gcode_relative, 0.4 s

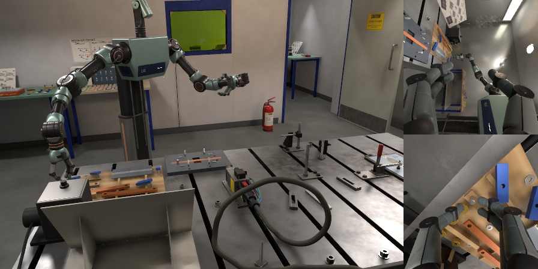R 275 -740 76, 0 0 -100, -16 99 0, 24, tips 0 -21 146, 12 20 147, -12 20 147. L 546 143 371, -6 -100 -4, -7 -4 100, 64, tips 0 41 146, 12 -40 147, -12 -40 147. Base. Camera 1552 -1293 707, -59 73 -34, 78 62 -4

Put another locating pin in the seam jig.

T1 G91 G1 X0.5 Y1.0 Z0.7 A0.0 B0.0 C0.0 S24.6
T2 G91 G1 X0.0 Y0.0 Z0.0 A0.0 B0.0 C0.0 S63.9
